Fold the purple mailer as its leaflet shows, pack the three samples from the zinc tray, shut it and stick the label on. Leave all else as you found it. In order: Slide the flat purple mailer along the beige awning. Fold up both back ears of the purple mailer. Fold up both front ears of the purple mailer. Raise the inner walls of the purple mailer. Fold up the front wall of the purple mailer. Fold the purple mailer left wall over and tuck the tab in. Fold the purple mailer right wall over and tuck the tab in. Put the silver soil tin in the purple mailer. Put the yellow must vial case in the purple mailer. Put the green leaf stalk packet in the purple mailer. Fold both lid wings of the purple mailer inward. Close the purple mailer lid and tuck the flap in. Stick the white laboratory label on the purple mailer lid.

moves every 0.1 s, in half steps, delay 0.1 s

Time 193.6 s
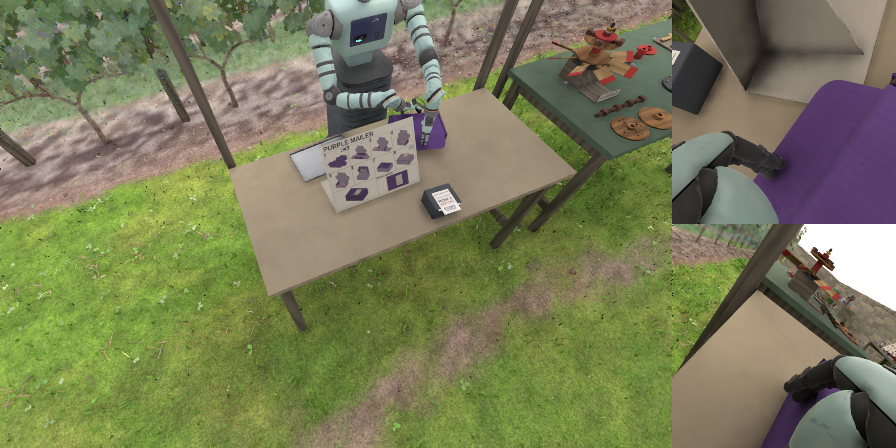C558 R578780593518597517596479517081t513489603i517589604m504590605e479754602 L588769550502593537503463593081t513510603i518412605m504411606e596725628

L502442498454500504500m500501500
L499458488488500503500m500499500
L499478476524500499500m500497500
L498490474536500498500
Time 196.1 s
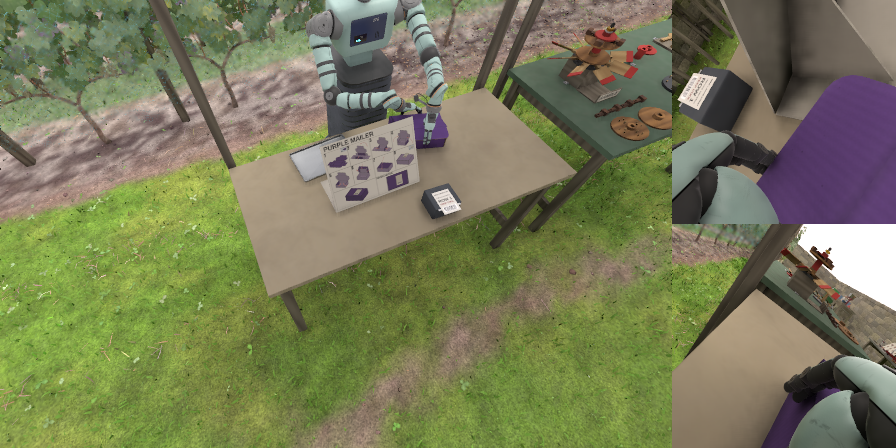C558 R578780592518597517596479517081t513489603i517589604m504590605e480753601 L588763544501595530504470595081t513510603i518409603m504411606e595721626

L495488526524502499500i500505502
L494492530522502497500i501507503
Rt498500500 L496498529516500499500i501508503
Rt497500500 L498504527512500499500i501510504
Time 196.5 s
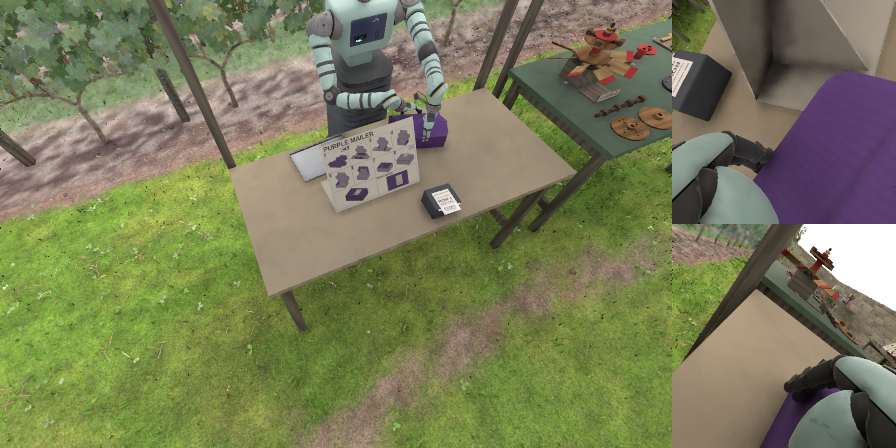C558 R578780593519597517596479517081t515489603i517589604m504590605e480754601 L587761548502589545504455589081t513510603i517405602m504411606e591714623

Rm498499500 L498504521510502500500i501510504
Rt496500500 Li501509503
Li501509503
Rm498500500 Li501508503
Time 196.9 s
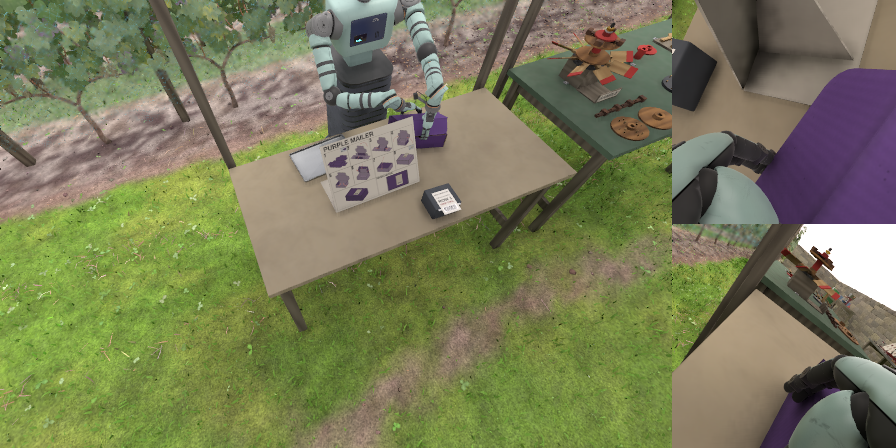C558 R578780593519597517596479517081t515489603i517589604m504589605e480754601 L587762551502586551504449586081t513512603i518409604m504411606e590714622

Rt496501500
Rt496501500m498500500 Lt500498501
Rt496501500 Lt500497501
Rt496500500
